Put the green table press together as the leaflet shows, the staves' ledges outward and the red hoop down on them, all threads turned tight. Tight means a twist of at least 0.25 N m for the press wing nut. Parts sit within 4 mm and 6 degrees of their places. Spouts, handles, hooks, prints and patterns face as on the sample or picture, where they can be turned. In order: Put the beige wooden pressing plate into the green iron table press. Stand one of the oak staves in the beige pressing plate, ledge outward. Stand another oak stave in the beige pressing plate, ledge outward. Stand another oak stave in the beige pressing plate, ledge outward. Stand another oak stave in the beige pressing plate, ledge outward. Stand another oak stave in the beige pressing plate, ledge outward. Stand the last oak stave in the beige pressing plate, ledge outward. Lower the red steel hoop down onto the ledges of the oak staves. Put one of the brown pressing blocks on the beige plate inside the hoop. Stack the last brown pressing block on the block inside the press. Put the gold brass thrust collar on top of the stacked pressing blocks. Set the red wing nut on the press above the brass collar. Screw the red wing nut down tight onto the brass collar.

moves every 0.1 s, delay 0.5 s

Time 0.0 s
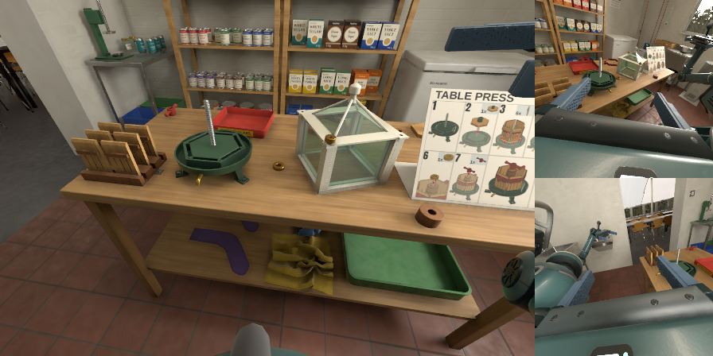C539 R541508301402507521521496598110e599579287 L390526309578517560560504420110e369567225 E497539

hold
L500501500
L501504502498500500500
L503510506494499500500e500501503
L505517511490498501500e501503506
L507524514487497501500e502506508
L508530516484496501500e502505509
L510535518482494502500e502506510
L512539520479493503500e502505512
L514542521478492504500e502505515
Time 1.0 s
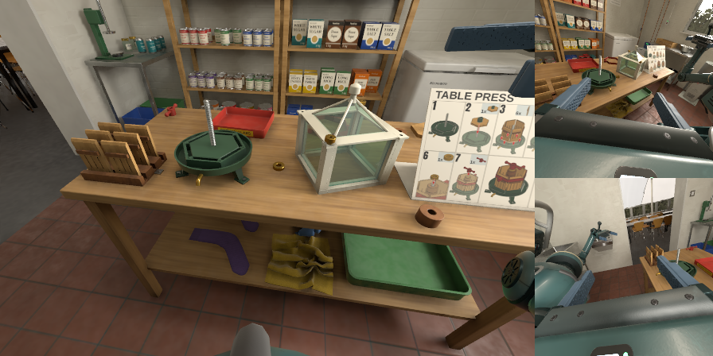C539 R541508301402507521521496598110e599579287 L391527310578519560561501420110e369567225 E497539

L514544521477490506500e502504517
L514544521477488507500e503505519
L514542520479486508500e504505520
L514540519481485509500e504503520
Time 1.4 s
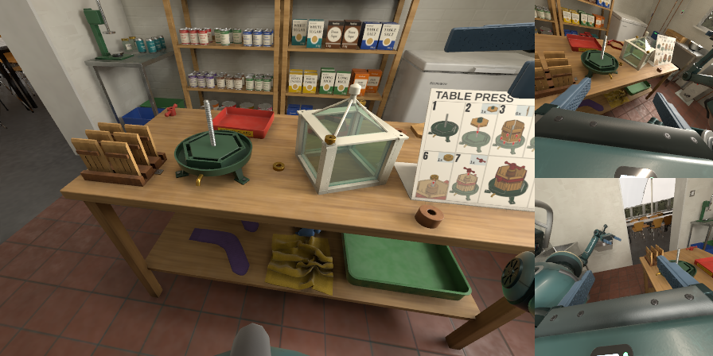C539 R541509301402507521521496598110e599579287 L394540316574534558565486426110e370570229 E497539

L513537518483483510500e504502520
L512532518485482511500e503499521
L510527517489482512500e504498522
L509521516493482512500e504497521
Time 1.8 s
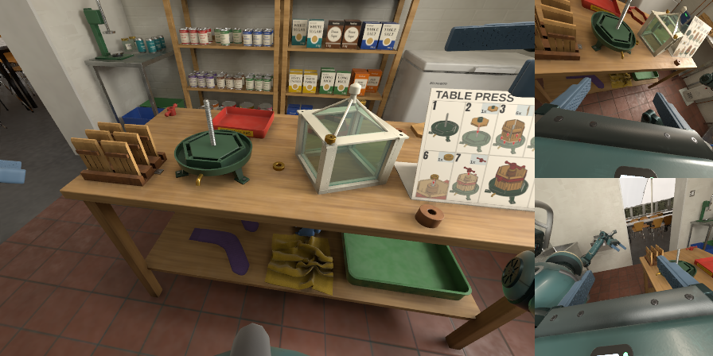C539 R541508301402507521521496598110e599579287 L400558325562558553577469444110e371571236 E497539

L508516515496482512500e504496519
L506512514498483511500e504495519
L506507514501484510500e504495518
L505503512503486509500e503495515
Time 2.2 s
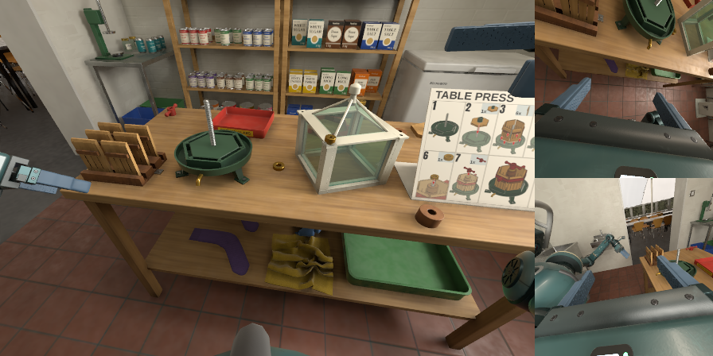C539 R541508301403507521521496598110e599579287 L405574333540578548591470472110e372572245 E497539

L504500510505488508500e503494513
L504498509505489506500e502495510
L504498507505492505500e502496509
L503497506504494504500e501496507
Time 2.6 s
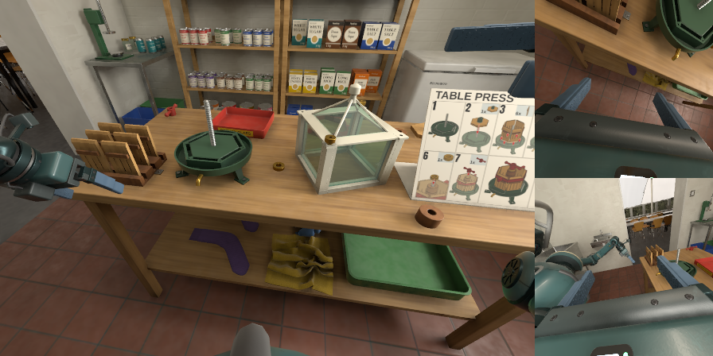C539 R541509301402507521521496598110e599579287 L409581339513586549599486498110e374571253 E497539

L502498503503496502500
L501499502
L500501500
hold
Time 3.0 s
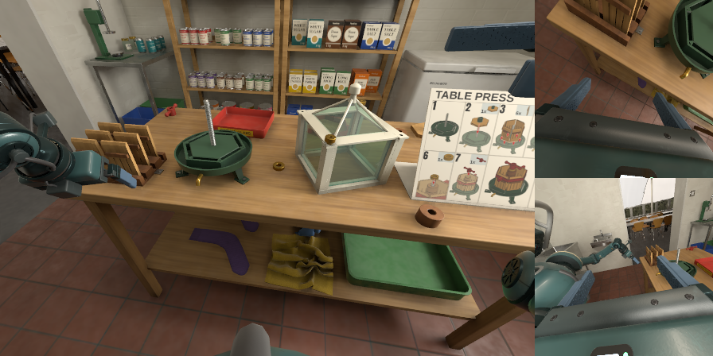C539 R541508301402507521521496598110e599579287 L411582344493584554599497517110e375568259 E497539

hold
hold
R500499500 L500499500
R500495500e500495500 L500495500e500494501
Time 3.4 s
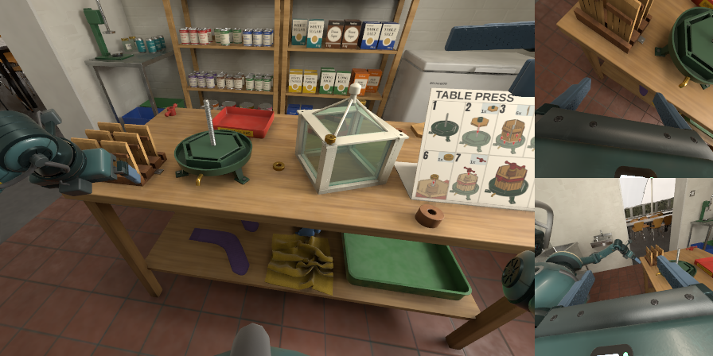C539 R541508301402507521521496598110e599579287 L412581346487581557597500523110e376567261 E497539

R500489500e500490500 L500489500e500488501
R500484500e500484499 L500484500e500483500
R500480500e500479500 L500479500e500480501
R500475500e502475502 L500474500e501478502
R500475500e502475502 L500475500e501478502
R500477500e501477501 L500478500e500479501
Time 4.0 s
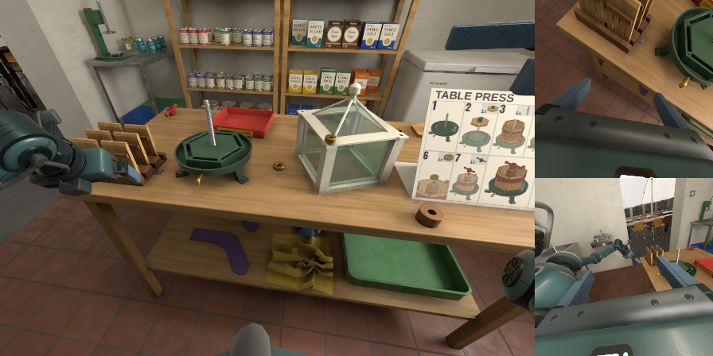C539 R541508301402507521521496598110e599579287 L412580345487581557597500523110e376567261 E497539

R500479500e500479500 L500480500e500479501
R500480500e499481500 L500481500e500480500
R500480500e499480500 L500480500e500479500
R500481500e499481499 L500480500e500479500
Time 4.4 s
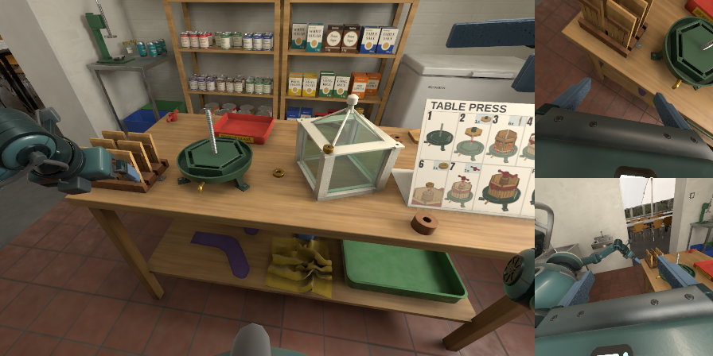C539 R541507301402507521521496598110e600578288 L411579346487581557597500523110e376567262 E497539

R500480500e500480499 L500479500e500479500
R500479500e500479500 L500479500e500479500
R500479500e500479500 L500480500e500479500
R500479500e500480500 L500480500e500479500
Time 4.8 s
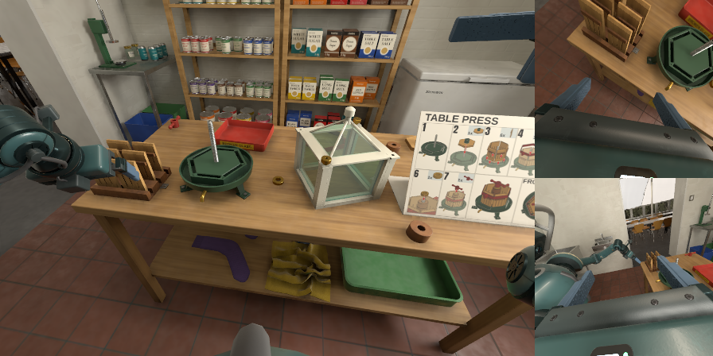C539 R541506301402507521521496598110e600577288 L411579346487581557597500523110e376567262 E497539

R500480500e500480500 L500480500e500480500
R500480500e500480500 L500480500e500480500
R500480500e500480500 L500479500e500480500
R500480500e500480500 L500480500e500480500
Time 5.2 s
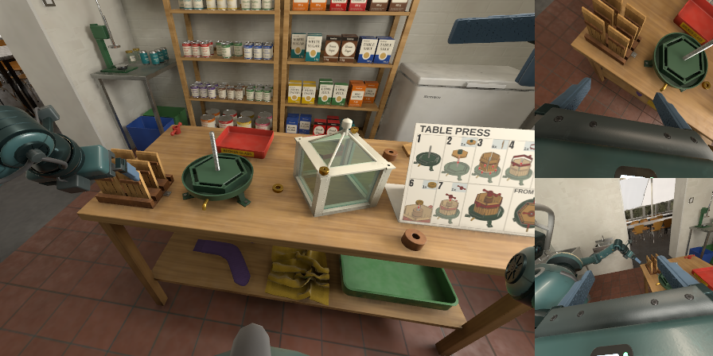C539 R541507301402507521521496598110e600577288 L411579346487581557597500523110e376567262 E497539

R500480500e500480500 L500480500e500480500
R500480500e500480500 L500480500e500480500
R500483500e499483499 L500483500e500481499
R500487500e497488497 L500487500e500482498
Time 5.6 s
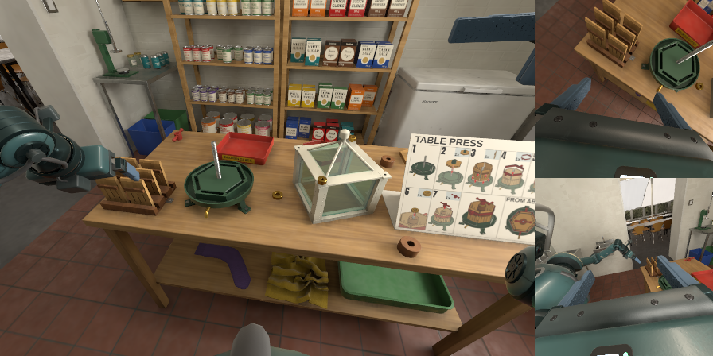C539 R541507301402507521521496598110e600577288 L411579346487581557597500523110e376567262 E497539

R500493500e497493497 Le500489498
L500498500
hold
hold
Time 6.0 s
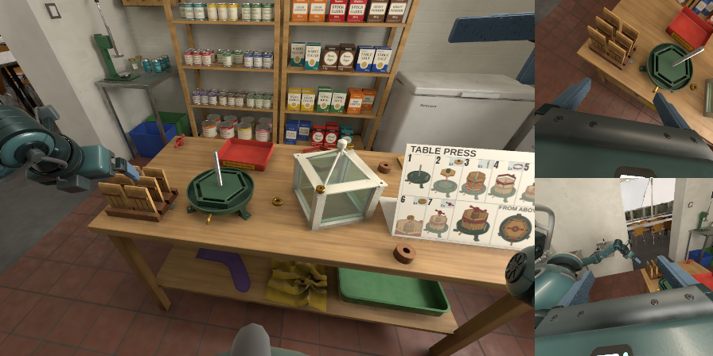C539 R541506301402507521521496598110e600577288 L411579346487581557597500523110e376567262 E497539

hold
hold
B501501502
B505504507
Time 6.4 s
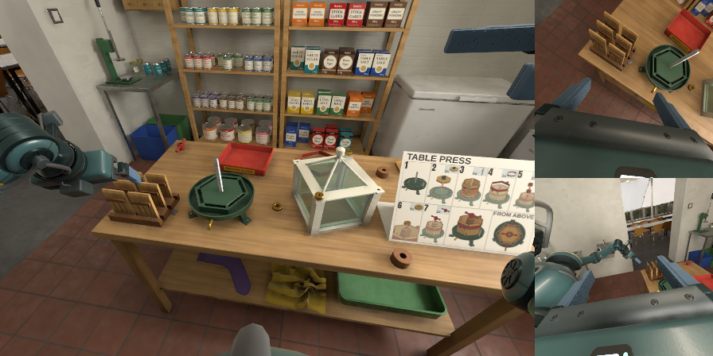C539 R541509301402507521521496598110e599580287 L411581346487581557597500523110e376568261 E497539

B510509515
B514513524
B519518531
B523522538
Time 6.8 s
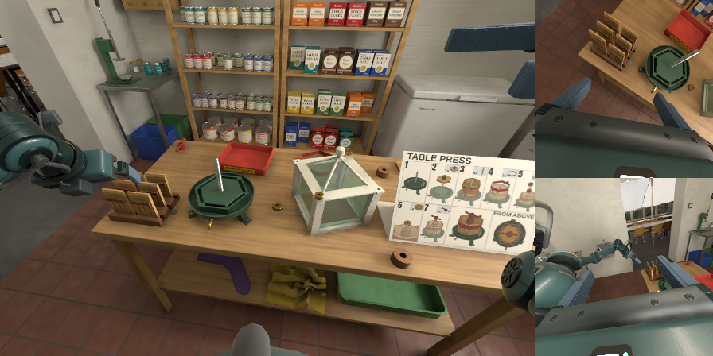C539 R541509301402507521521496598110e599579287 L411581346487581557597500523110e376567261 E497539

B527526545
B530529551
B534533556
B536535560
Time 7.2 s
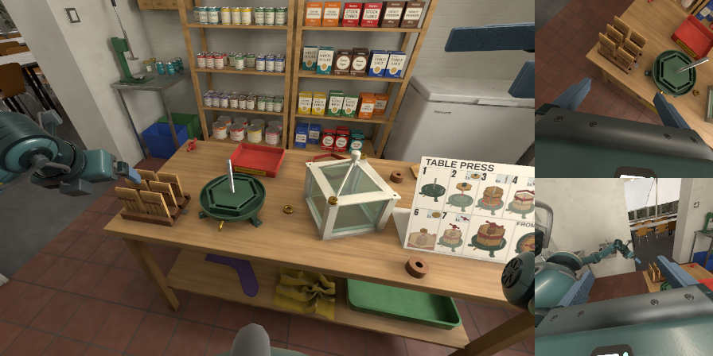C539 R541509301402507521521496598110e601579285 L411581346487581557597500523110e377567262 E497539

B538538564
B539540567
B541541570
B542542571
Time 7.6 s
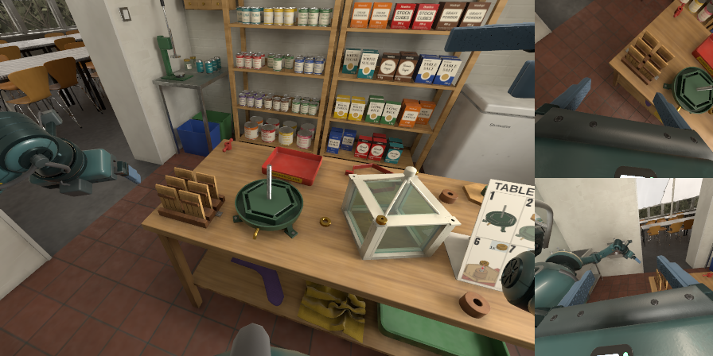C539 R541509301402507521521496598110e602579283 L411581346487581557597500523110e378567262 E497539

B542542571
B541542571
B540541570
B539540567
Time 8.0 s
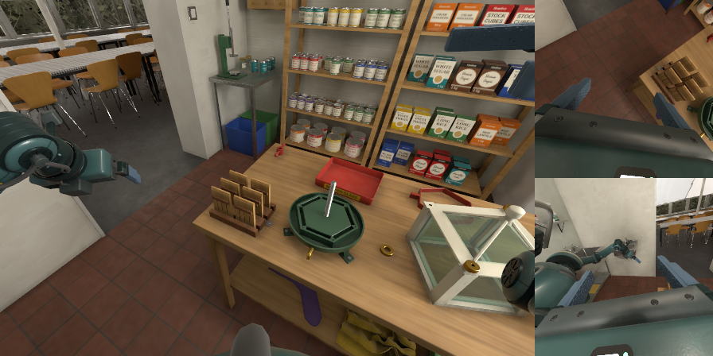C539 R541509301402507521521496598110e603579282 L411581346487581557597500523110e379567262 E497539

B538538564
B536535560
B533532556
B530529550
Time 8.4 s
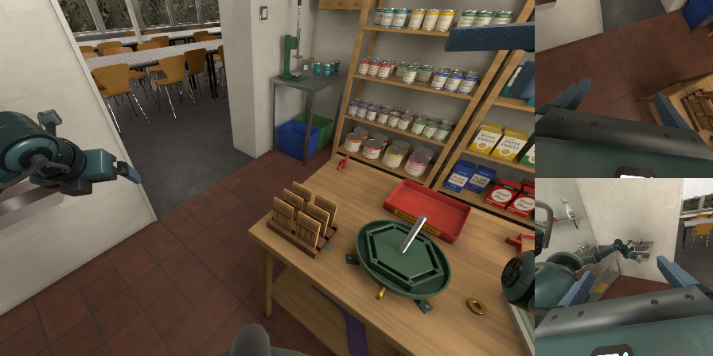C539 R541509301402507521521496598110e603579282 L411581346487581557597500523110e379567262 E497539

B527525545
B523521538
B518517530
B514513523
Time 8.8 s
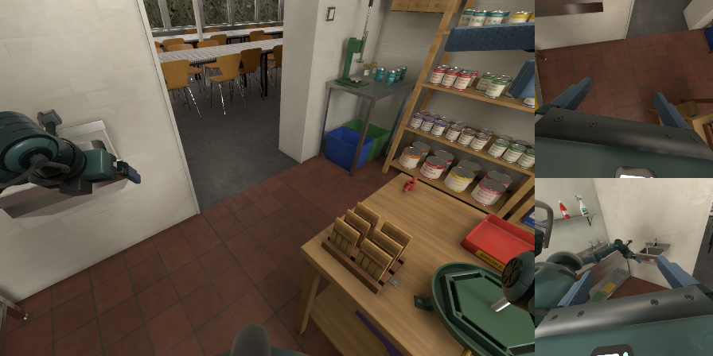C539 R541508301402507521521496598110e602579283 L412581346487581557597499523110e378567262 E497539

B509509515
B505504508
B504502501
B508503496
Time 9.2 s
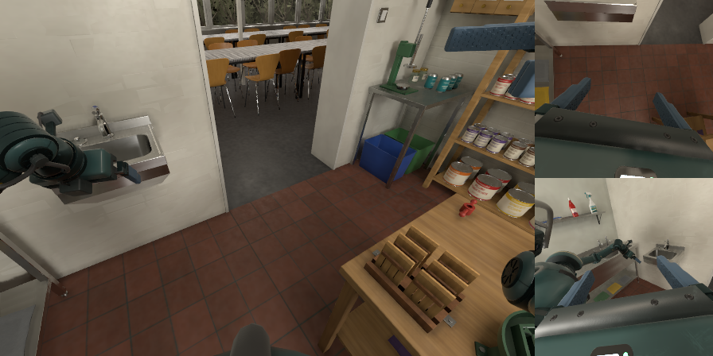C539 R541508301402507521521496598110e601579285 L412581346487581557597499523110e377567261 E497539

B516506491
B525509488
B533511484
B539514481
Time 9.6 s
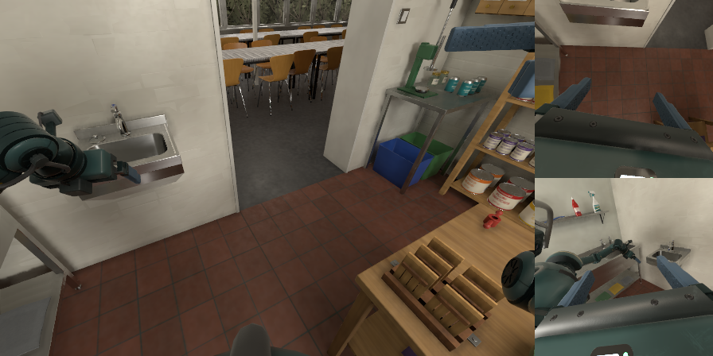C539 R541508301402507521521496598110e599579287 L412581346487581557597499523110e376567261 E497539

B545516478
B552518475
B557519472
B561521470
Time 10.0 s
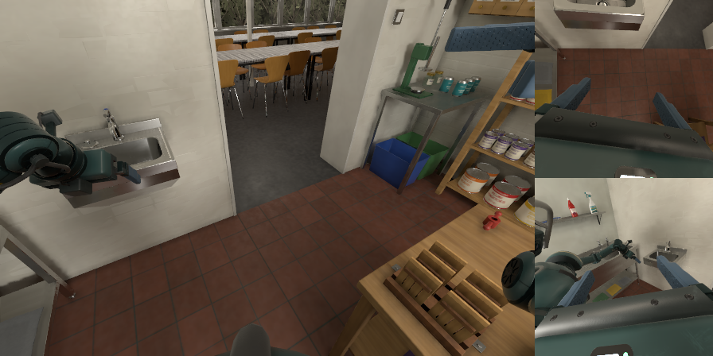C539 R541508301403507521521496598110e599579286 L412581346487581557597500523110e376567259 E497539

B565522469
B567523468
B569523466
B570523466
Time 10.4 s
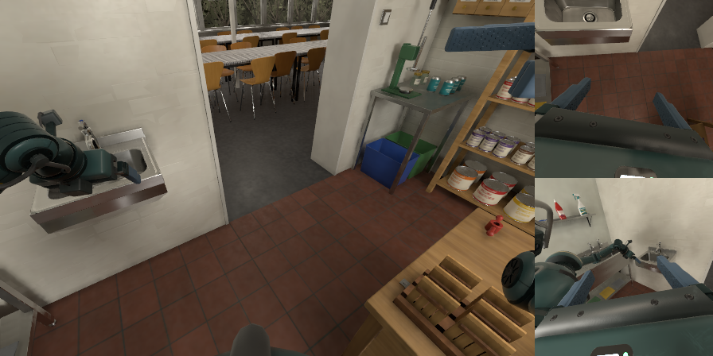C539 R541508301403507521521496598110e600579286 L412581346487581557597500523110e377567257 E497539

B569523466
B567523467
B566522468
B563521470
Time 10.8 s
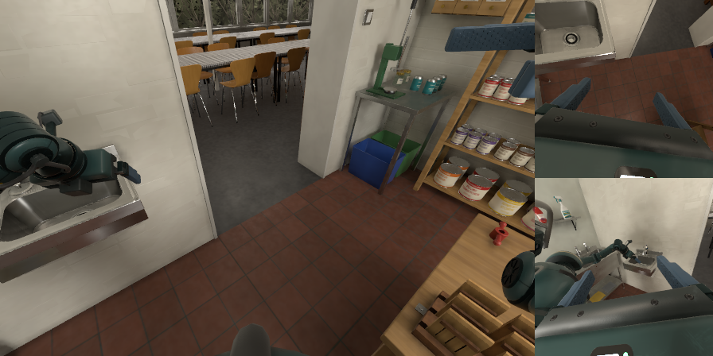C539 R541508301403507521521496598110e600579285 L412581346487581557597500523110e377567256 E497539

B559520471
B554519473
B548517476
B542514480
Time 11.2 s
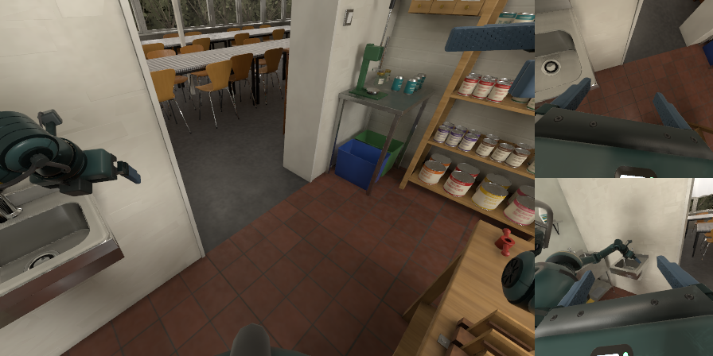C539 R541508301403507521521496598110e600579285 L412581346487581557597500523110e377567256 E497539

B535512483
B527510486
B520508490
B512504494
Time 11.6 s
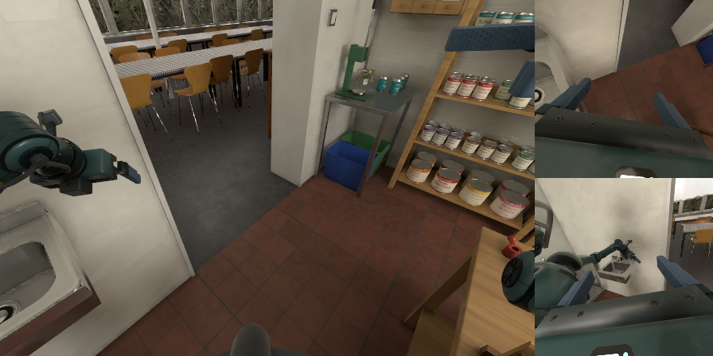C539 R541508301402507521521496598110e600579285 L412581346487581557597500523110e377567257 E497539

B505502498
hold
hold
hold
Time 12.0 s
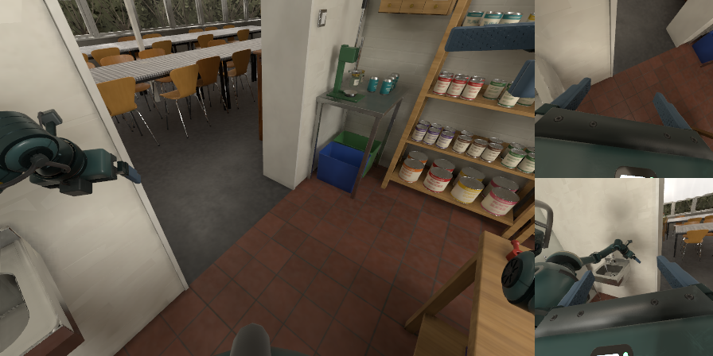C539 R541508301402507521521496598110e599579286 L412581346487581557597500523110e376567259 E497539

hold
hold
hold
hold
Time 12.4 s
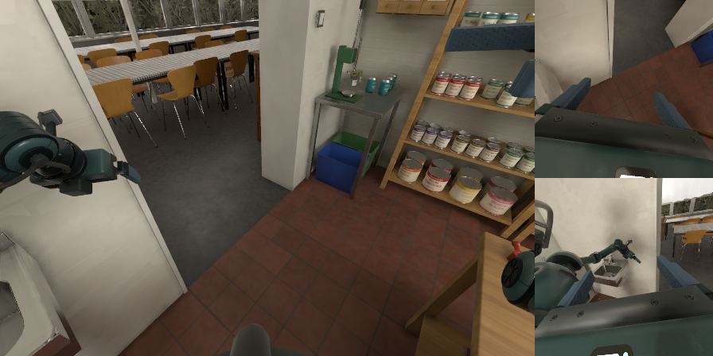C539 R541508301402507521521496598110e599579287 L411581346487581557597500523110e376567261 E497539

B503501496
B509502489
B515503482
B521505475
B527506468
B534507461
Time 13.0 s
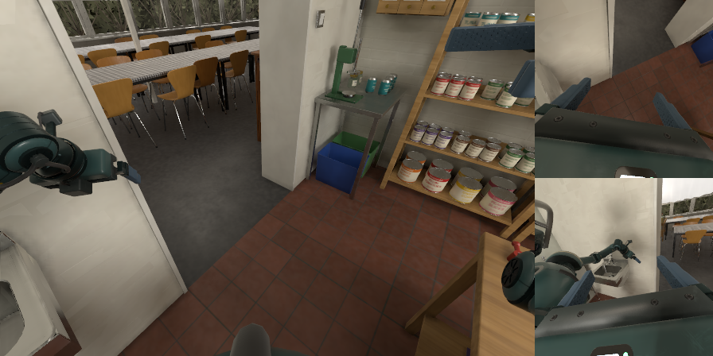C539 R541508301402507521521496598110e599579287 L411581346487581557597500523110e376567261 E497539

B539508454
B544509448
B548510442
B553510438
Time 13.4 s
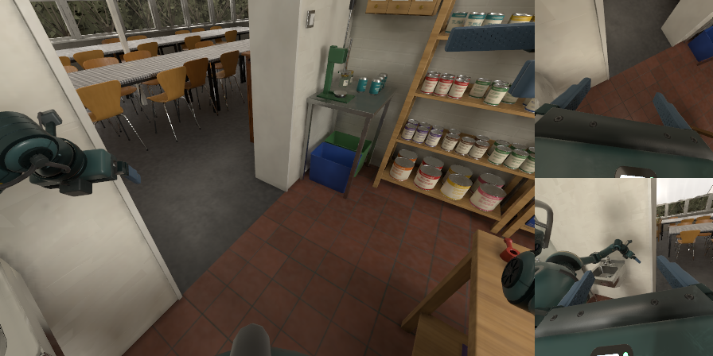C539 R541508301402507521521496598110e599579287 L411581346487581557597500523110e376567261 E497539

B557510432
B561511428
B564511424
B567512421
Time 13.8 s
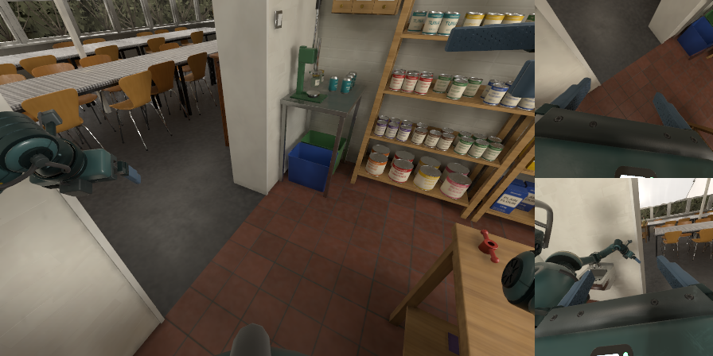C539 R541508301403507521521496598110e599579287 L412581346487581557597500523110e376567261 E497539

B569512418
B572512415
B573512414
B574512413
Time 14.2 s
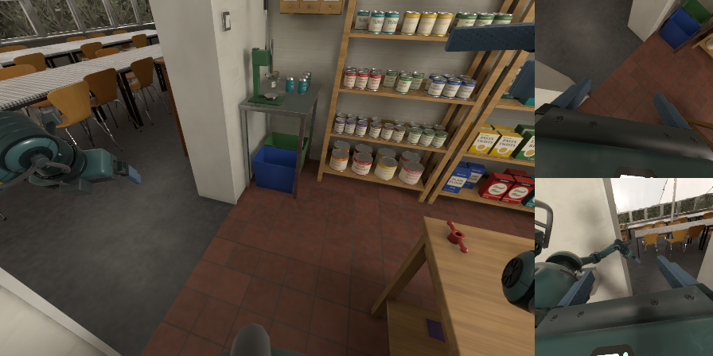C539 R541508301403507521521496598110e599579287 L412581346487581557597500523110e376567261 E497539

B573512413
B573512413
B573512414
B572512416
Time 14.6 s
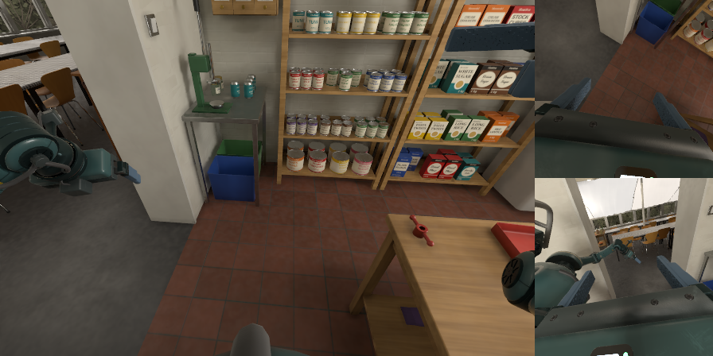C539 R541508301403507521521496598110e599579287 L412581346487581557597500523110e376567261 E497539

B570512418
B567512420
B564511423
B561511427
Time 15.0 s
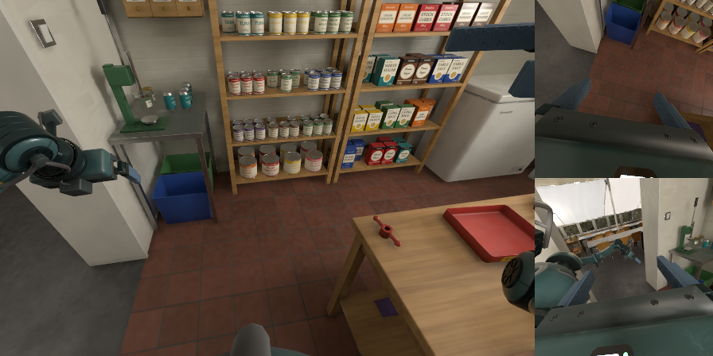C539 R541508301403507521521496598110e599579287 L412581346487581557597500523110e376567261 E497539

B557511433
B553510437
B549509442
B544509448
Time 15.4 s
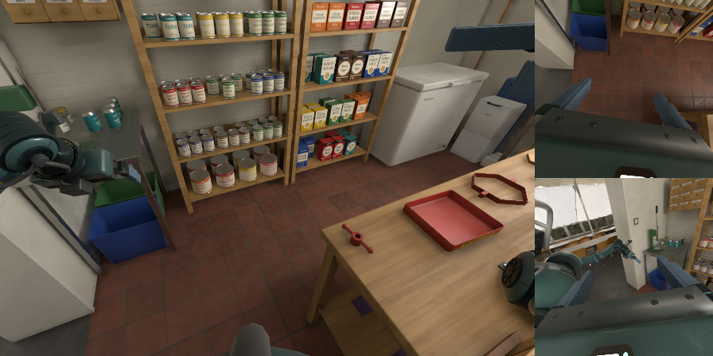C539 R541508301403507521521496598110e599579287 L412581346487581557597500523110e376567261 E497539

B538508454
B533507460
B527506467
B522505474
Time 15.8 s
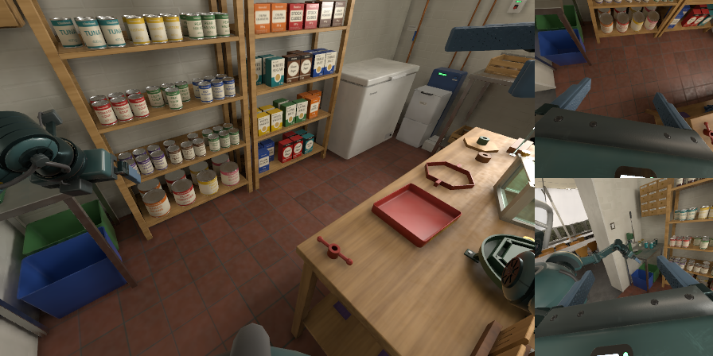C539 R541508301403507521521496598110e599579287 L412581346487581557597500523110e376567261 E497539

B516504482
B509502489
B503501495
B501501498
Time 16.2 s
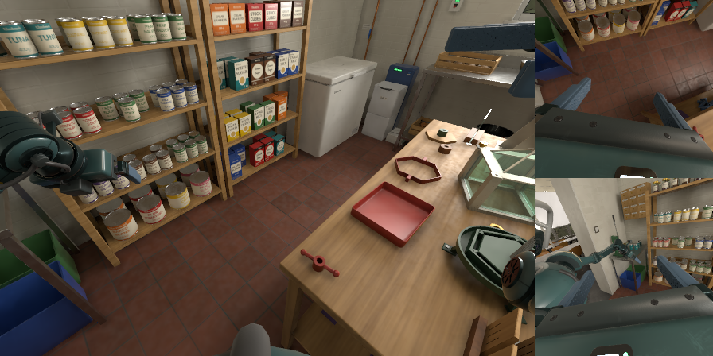C539 R541508301403507521521496598110e599579287 L412581346487581557597500523110e376567261 E497539

B501503497
B503506494
B504509491
B506511489
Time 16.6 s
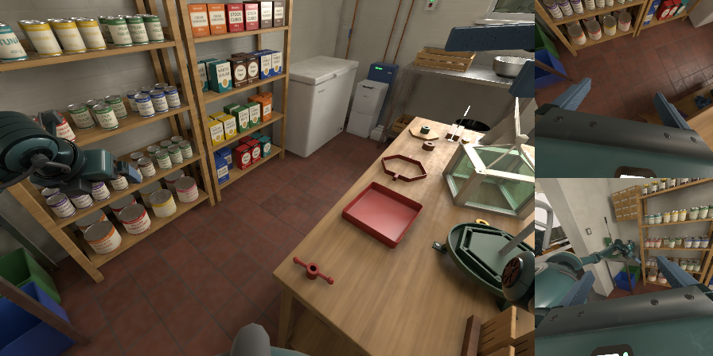C539 R541509301402507521521496598110e599579287 L412581346487581557597500523110e376567261 E497539

B507513487
B508515484
B508517482
B509520480
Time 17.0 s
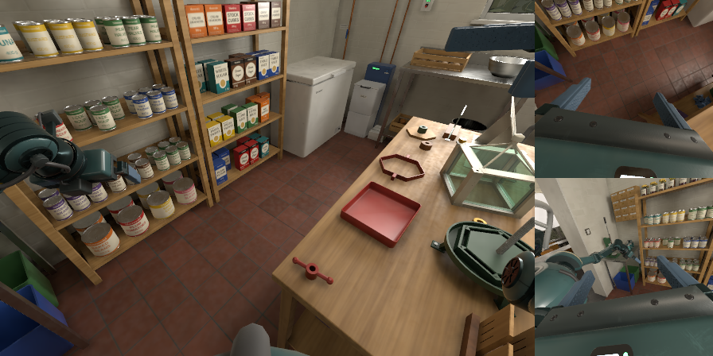C539 R541508301402507521521496598110e599579287 L411581346487581557597500523110e376567261 E497539

B510522478
B512524476
B513525474
B514527471
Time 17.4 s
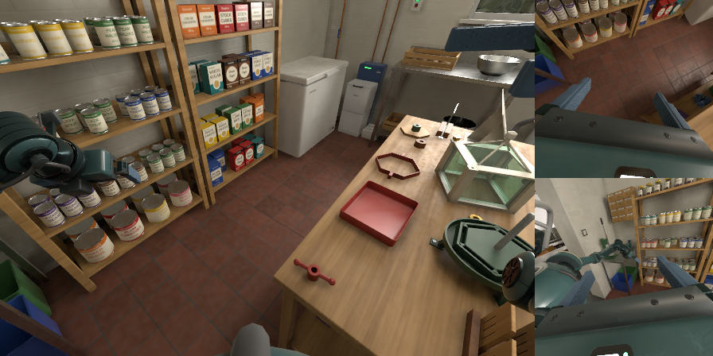C539 R541508301402507521521496598110e599579287 L411581346487581557597500523110e376567261 E497539

B514529469
B515531468
B516532467
B517533466
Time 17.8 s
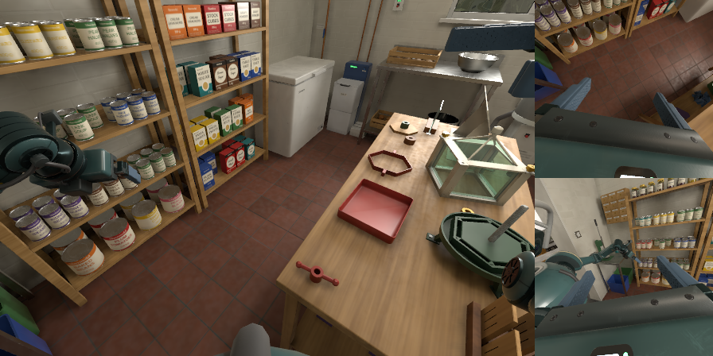C539 R541508301402507521521496598110e599579287 L411581346487581557597500523110e376567261 E497539

B518534464
B519536462
B519537461
B519538460
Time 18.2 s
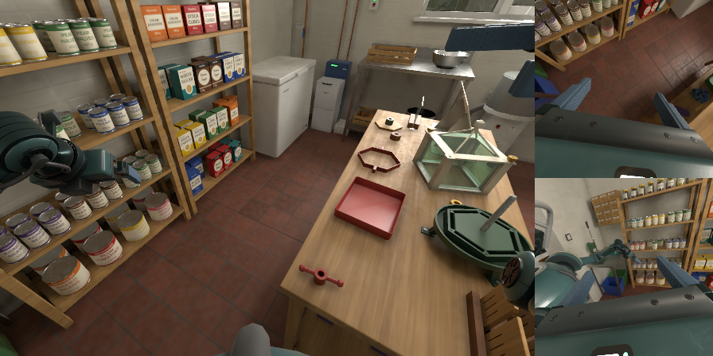C539 R541508301402507521521496598110e599579287 L411581346487581557597500523110e376567261 E497539

B520539460
B520540458
B521540458
B521540458
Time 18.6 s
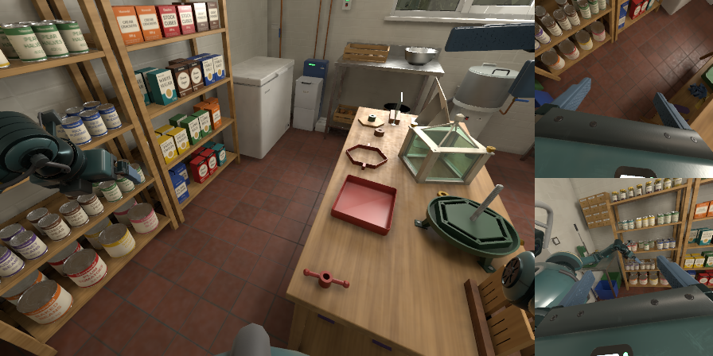C539 R541508301402507521521496598110e599579287 L411581346487581557597500523110e376567261 E497539

B521541458
B521541457
B521541457
B521541457
